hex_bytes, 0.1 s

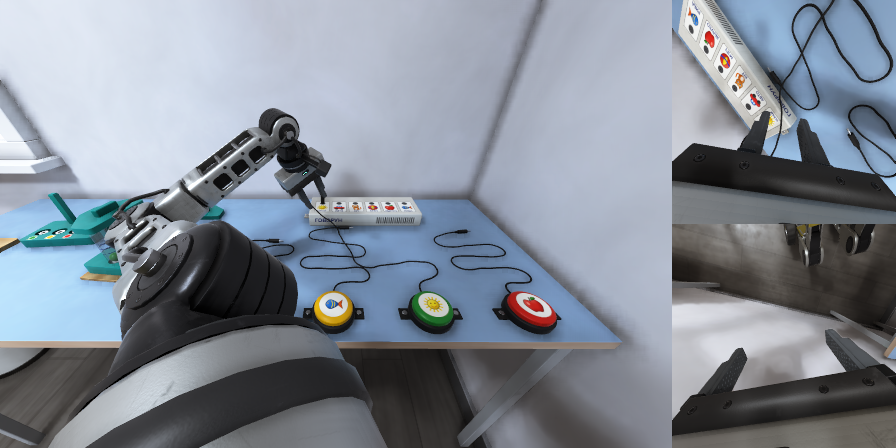R 409 129 -242, 0 100 0, -44 0 90, 110. L -54 267 536, 26 90 36, -74 42 -52, 39. Base. Head 64 33. Camera 392, 0 54 84, 100 0 0

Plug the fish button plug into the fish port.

8008008008008008000008517DF8147DC862732A5E800800800800800
